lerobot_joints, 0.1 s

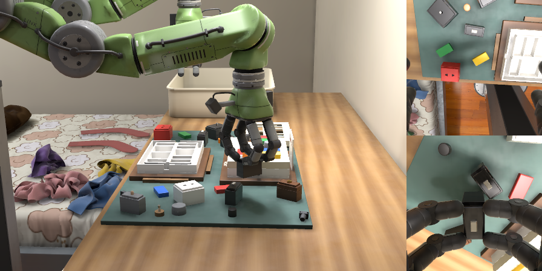R joints -5 -3 54 51 135 126 16, 531 -159 90, 1 0 -100, -57 82 -1, 16, tips 18 -16 130, 18 16 130, -18 16 130, -18 -16 130. L joints 7 -46 94 70 72 -162 155, 394 236 218, 0 0 -100, 0 -100 0, 126, tips 18 74 147, 18 -74 147, -18 -74 147, -18 74 147. Torso joints 778. Base. Camera 495 -1186 430, -5 96 -27, 100 5 -2
{"right_j1.pos": -5.0, "right_j2.pos": -3.4, "right_j3.pos": 53.7, "right_j4.pos": 51.3, "right_j5.pos": 135.2, "right_j6.pos": 126.0, "right_j7.pos": 16.0, "right_grip.pos": 13, "right_thumb_x.pos": 18.4, "right_thumb_y.pos": -16.5, "right_thumb_z.pos": 130.0, "right_index_x.pos": 18.4, "right_index_y.pos": 15.8, "right_index_z.pos": 129.9, "right_middle_x.pos": -18.4, "right_middle_y.pos": 16.0, "right_middle_z.pos": 129.9, "right_ring_x.pos": -18.4, "right_ring_y.pos": -16.3, "right_ring_z.pos": 130.1, "left_j1.pos": 7.0, "left_j2.pos": -46.1, "left_j3.pos": 93.5, "left_j4.pos": 70.2, "left_j5.pos": 72.3, "left_j6.pos": -161.9, "left_j7.pos": 155.3, "left_grip.pos": 100, "left_thumb_x.pos": 18.4, "left_thumb_y.pos": 74.0, "left_thumb_z.pos": 146.6, "left_index_x.pos": 18.4, "left_index_y.pos": -74.1, "left_index_z.pos": 146.5, "left_middle_x.pos": -18.4, "left_middle_y.pos": -74.1, "left_middle_z.pos": 146.5, "left_ring_x.pos": -18.4, "left_ring_y.pos": 74.1, "left_ring_z.pos": 146.5, "t1.pos": 778.0, "forward.pos": 0.0, "left.pos": 0.0, "turn_left.pos": 0.0}

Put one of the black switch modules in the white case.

{"right_j1.pos": -11.0, "right_j2.pos": -10.4, "right_j3.pos": 55.6, "right_j4.pos": 58.3, "right_j5.pos": 133.0, "right_j6.pos": 130.1, "right_j7.pos": 29.1, "right_grip.pos": 1, "right_thumb_x.pos": 18.4, "right_thumb_y.pos": -10.1, "right_thumb_z.pos": 126.5, "right_index_x.pos": 18.4, "right_index_y.pos": 5.3, "right_index_z.pos": 124.3, "right_middle_x.pos": -18.4, "right_middle_y.pos": 5.5, "right_middle_z.pos": 124.4, "right_ring_x.pos": -18.4, "right_ring_y.pos": -4.9, "right_ring_z.pos": 124.4, "left_j1.pos": 7.0, "left_j2.pos": -46.0, "left_j3.pos": 93.5, "left_j4.pos": 70.1, "left_j5.pos": 72.3, "left_j6.pos": -161.9, "left_j7.pos": 155.3, "left_grip.pos": 100, "left_thumb_x.pos": 18.4, "left_thumb_y.pos": 74.0, "left_thumb_z.pos": 146.6, "left_index_x.pos": 18.4, "left_index_y.pos": -74.1, "left_index_z.pos": 146.5, "left_middle_x.pos": -18.4, "left_middle_y.pos": -74.1, "left_middle_z.pos": 146.5, "left_ring_x.pos": -18.4, "left_ring_y.pos": 74.1, "left_ring_z.pos": 146.5, "t1.pos": 777.7, "forward.pos": -0.1, "left.pos": 0.0, "turn_left.pos": 0.0}
